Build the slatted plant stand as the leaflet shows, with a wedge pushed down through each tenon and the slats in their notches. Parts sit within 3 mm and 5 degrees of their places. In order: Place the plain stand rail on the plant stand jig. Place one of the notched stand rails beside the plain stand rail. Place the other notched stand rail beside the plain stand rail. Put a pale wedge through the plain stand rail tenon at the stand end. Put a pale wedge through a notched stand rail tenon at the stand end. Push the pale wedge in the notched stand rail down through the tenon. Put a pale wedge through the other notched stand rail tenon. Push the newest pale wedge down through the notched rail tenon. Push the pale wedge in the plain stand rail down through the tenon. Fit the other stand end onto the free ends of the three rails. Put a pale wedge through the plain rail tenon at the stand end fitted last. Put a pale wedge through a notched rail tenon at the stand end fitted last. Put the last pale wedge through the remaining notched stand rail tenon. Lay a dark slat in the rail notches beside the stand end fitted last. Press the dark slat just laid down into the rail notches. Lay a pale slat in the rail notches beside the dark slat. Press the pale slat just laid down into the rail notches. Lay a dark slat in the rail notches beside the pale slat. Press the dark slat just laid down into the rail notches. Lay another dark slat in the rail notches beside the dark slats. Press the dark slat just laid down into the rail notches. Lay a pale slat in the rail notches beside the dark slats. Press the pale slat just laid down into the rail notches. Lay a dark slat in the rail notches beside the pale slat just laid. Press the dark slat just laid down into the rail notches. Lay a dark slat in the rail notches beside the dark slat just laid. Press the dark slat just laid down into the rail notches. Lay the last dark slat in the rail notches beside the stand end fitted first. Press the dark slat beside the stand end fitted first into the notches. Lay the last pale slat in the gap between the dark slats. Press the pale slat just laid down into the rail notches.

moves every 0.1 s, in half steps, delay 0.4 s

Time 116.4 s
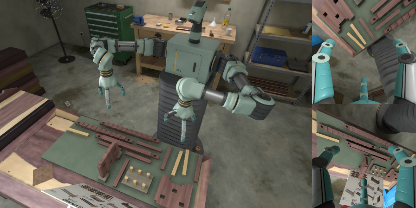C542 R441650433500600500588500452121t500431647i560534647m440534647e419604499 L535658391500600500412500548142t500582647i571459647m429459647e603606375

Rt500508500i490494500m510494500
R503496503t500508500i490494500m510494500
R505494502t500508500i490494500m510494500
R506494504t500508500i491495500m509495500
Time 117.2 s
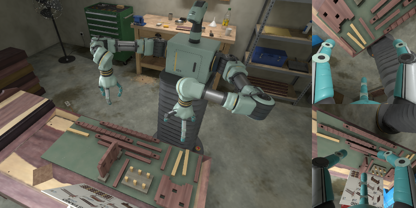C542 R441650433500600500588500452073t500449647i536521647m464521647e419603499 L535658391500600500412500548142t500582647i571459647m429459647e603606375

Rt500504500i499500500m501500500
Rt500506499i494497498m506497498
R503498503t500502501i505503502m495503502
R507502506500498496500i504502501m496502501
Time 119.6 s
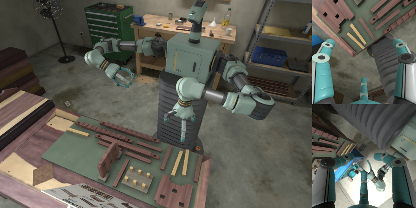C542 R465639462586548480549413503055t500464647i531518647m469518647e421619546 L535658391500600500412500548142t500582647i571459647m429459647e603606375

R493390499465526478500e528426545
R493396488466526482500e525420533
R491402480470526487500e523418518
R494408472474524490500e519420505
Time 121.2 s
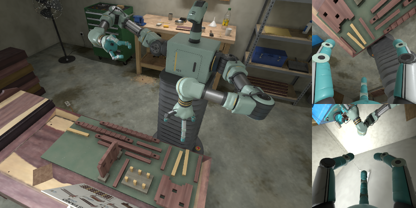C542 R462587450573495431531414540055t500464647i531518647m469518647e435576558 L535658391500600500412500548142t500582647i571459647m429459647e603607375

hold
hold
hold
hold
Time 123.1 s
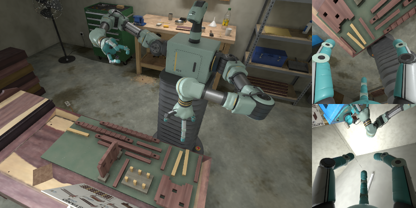C542 R458594446565503424543416533055t500464647i531518647m469518647e432586561 L535658391500600500412500548142t500582647i571459647m429459647e603606375

R466500467489526509500e479572487
R464488463483528507500e479574481
R463474459478530505500e478578475
R462460458473530503500e479580466
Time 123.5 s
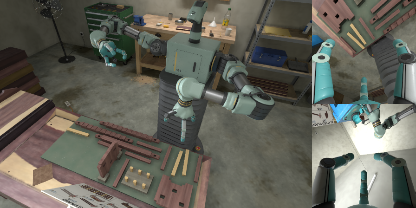C542 R453597442556506418551419529055t500464647i531518647m469518647e429596561 L535658391500600500412500548142t500582647i571459647m429459647e603606375

R463444459467530499500
R466426462459530496500
R473406468451528493500e478578440
R483388477444524491500e479574431
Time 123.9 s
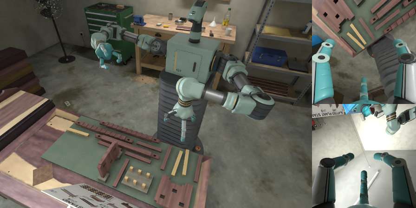C542 R446595435543500410559424528055t500464647i531518647m469518647e426608557 L535658391500600500412500548142t500582647i571459647m429459647e603607375

R493372490437518490500
R504360505429514491500e483564409
R509358520423514494500
R511368536419516498500e490552402
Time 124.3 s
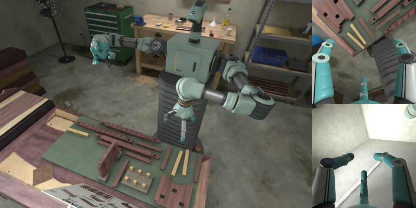C542 R439583428527478406562430535055t500464647i531518647m469518647e422621549 L535658391500600500412500548142t500582647i571459647m429459647e603607375

R509384551416522503500e494550409
R501414558421530508500e499548418
R495438563425540513500e503544431
R492460569428550514500e506544439
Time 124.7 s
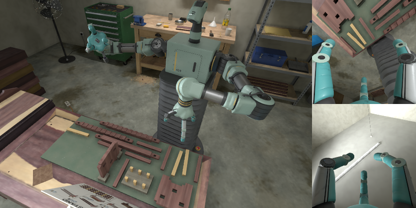C542 R438560429517442420563445554055t500464647i531518647m469518647e420629535 L535658391500600500412500548142t500582647i571459647m429459647e603606375

R495478574429556513500e509542444
R504494579429558511500e511544445
R512508584428560509500e514544446
R525520587426560510500e516544445
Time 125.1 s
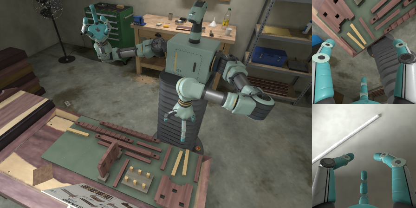C542 R438545439510413451576474560055t500464647i531518647m469518647e420636524 L535658391500600500412500548142t500582647i571459647m429459647e603606375

R535536592425560508500e518540445
R547550593423560507500e518542446
R557566593422558505500e521542447
R568582588419558504500e524542444
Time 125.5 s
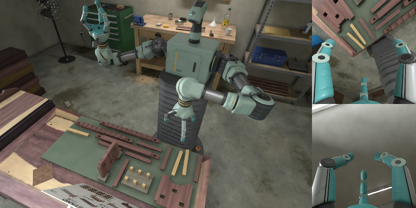C542 R437544453505401487593500537055t500464647i531518647m469518647e422643516 L535658391500600500412500548142t500582647i571459647m429459647e603606375

R579598582417556505500e525542446
R584610575415556504500e526540445
R585620570413554500500e529538446
R574620577404552495500e527534451
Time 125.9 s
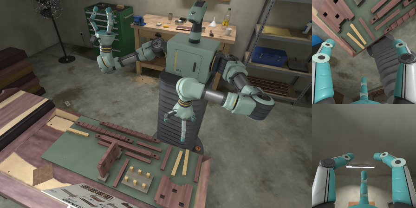C542 R445553470512404527599512500055t500464647i531518647m469518647e425649509 L535658391500600500412500548142t500582647i571459647m429459647e603606375

R541592596401548488500e520522461
R498548616409540480500e509506476
R461506632421528478500e500494489
R445490641431518477500e495488498
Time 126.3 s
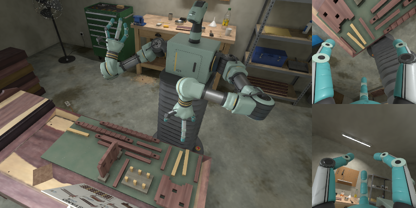C542 R458572483527426562593504465055t500464647i531518647m469518647e429656502 L535658391500600500412500548142t500582647i571459647m429459647e603606375

R443492646437512479500e492488501
R450504648437510479500
R457516647437508481500
R467528645438508483500
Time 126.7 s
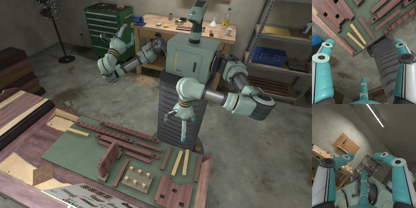C542 R458581502538460584582473450055t500464647i531518647m469518647e430656500 L535658391500600500412500548142t500582647i571459647m429459647e603606375

R474540642440508487500e495490509
R482554636439508489500e494492511
R489564631440506491500e495490509
R495572626439504496500e494486501
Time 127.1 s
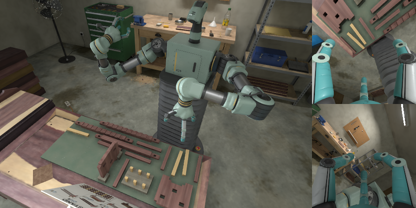C542 R450583526542488590574447459055t500464647i531518647m469518647e428654501 L535658391500600500412500548142t500582647i571459647m429459647e603607375

R502576621440502506500e490472487
R506576611441502521500e484452468
R506572595449504533500e482432449
R505564576458504538500e483420444
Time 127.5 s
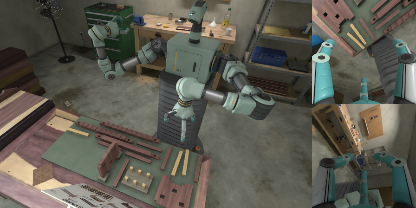C542 R447594548547516587568431476055t500464647i531518647m469518647e427653504 L535658391500600500412500548142t500582647i571459647m429459647e603606375

R503560562465506539500e486416443
R502562549466506538500e489414448
R500564539467508536500e491414454
R500568530469510533500e494416461
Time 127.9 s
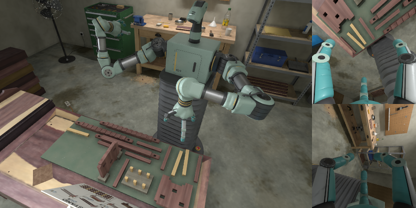C542 R447607565546547575575433497055t500464647i531518647m469518647e424643499 L535658391500600500412500548142t500582647i571459647m429459647e603607375

R496568521470512531500e498414464
R495568513471512530500e501414467
R493566505472512527500e503420471
R495566498474512524500e505424476
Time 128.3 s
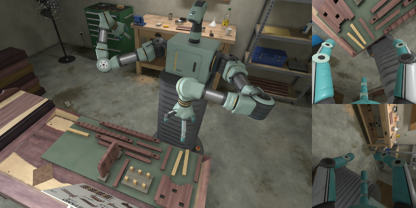C542 R446619572536570562587451505055t500464647i531518647m469518647e422629492 L535658391500600500412500548142t500582647i571459647m429459647e603607375

R492564491473510523500e507426480
R490560487474510520500e508424483
R488556481474510520500e509428485
R489552479477512517500e510432489
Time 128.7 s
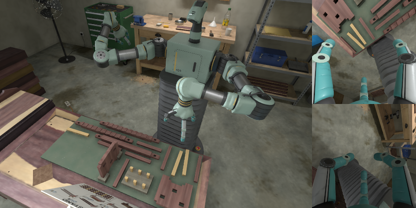C542 R445631574528584546594466505055t500464647i531518647m469518647e422615488 L535658391500600500412500548142t500582647i571459647m429459647e603607375

R489548474477510517500e512434493
R488544472478510516500e513436494
R489540470480508513500e514438498
R489536470481508512500e514444496
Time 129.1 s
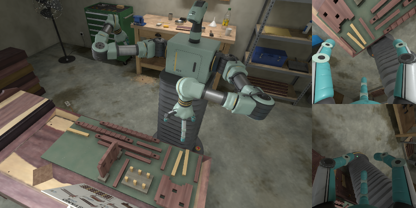C542 R442642571520593531597478503055t500464647i531518647m469518647e423603487 L535658391500600500412500548142t500582647i571459647m429459647e603606375

R490532472482508510500e513448501
R490526472484508509500e513454501
R490524472484508509500e513458499
R491520473486506508500e513462499
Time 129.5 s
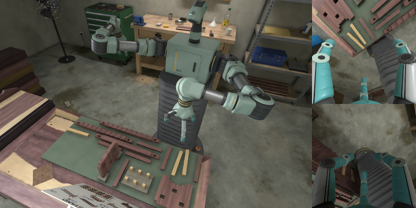C542 R440650566514597519599486500055t500464647i531518647m469518647e425593487 L535658391500600500412500548142t500582647i571459647m429459647e603606375

R493516475488504507500e512466502
R495512478489504505500e511470500
R496510480491504504500e510474498
R496508485493504503500e509480501
